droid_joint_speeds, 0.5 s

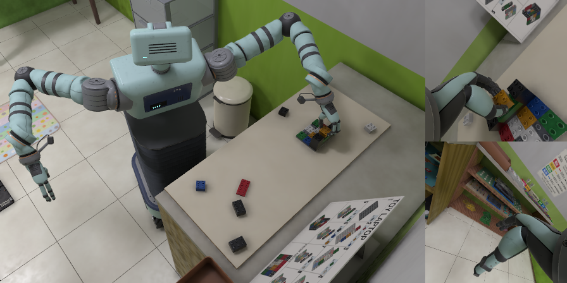R joints -56 50 66 134 107 -63 11, 264 -498 823, 0 0 -100, 100 0 0, 81, tips 13 -10 103, 18 89 104, 3 90 105. L joints 107 122 -91 116 -116 64 -156, 488 489 907, -1 1 -100, -96 -29 0, 26, tips 13 -21 104, 20 -59 105, 6 -59 105. Torso joints 111. Base. Camera 1049 -216 1892, -55 24 -80, 40 91 0

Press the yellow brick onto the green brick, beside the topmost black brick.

[0.00, 0.00, 0.01, 0.00, 0.01, 0.00, 0.00, 0.00, 0.000, 0.000, 0.000, 0.000, 0.000, 0.000, 0.000, 0.000, 0.000, 0.10, 0.01, -0.12, 0.00, 0.00, -0.03, -0.02, 0.86, 0.000, 0.000, 0.000, 0.000, 0.000, 0.000, 0.000, 0.000, 0.000, -0.002, 0.000, 0.000, 0.000]
